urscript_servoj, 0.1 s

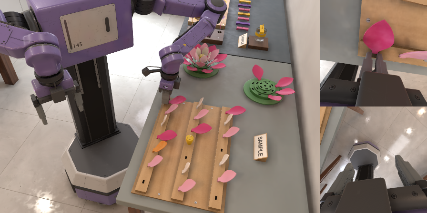R joints 152 47 40 119 -28 -91 77, 421 -212 234, 0 0 -100, 0 -100 0, 94. L joints 65 66 97 134 -73 -101 145, 342 190 30, -5 -5 -100, 71 -70 0, 11. Torso joints 699. Base. Camera 1067 -276 840, -61 37 -70, 51 86 1
servoj([2.6563, 0.8257, 0.7025, 2.0743, -0.4888, -1.5932, 1.3354]) # right
rq_move(0) # right
servoj([1.1348, 1.1582, 1.6981, 2.3455, -1.2730, -1.7662, 2.5242]) # left
rq_move(225) # left
set_torso([0.699])
set_base([0.000, 0.000, 0.0000])

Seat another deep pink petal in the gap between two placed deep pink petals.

servoj([2.6571, 0.8267, 0.7021, 2.0753, -0.4893, -1.5932, 1.3356]) # right
servoj([1.1810, 1.1646, 1.7080, 2.3650, -1.2089, -1.8047, 2.5531]) # left
rq_move(236) # left
set_base([0.000, 0.000, 0.0002])
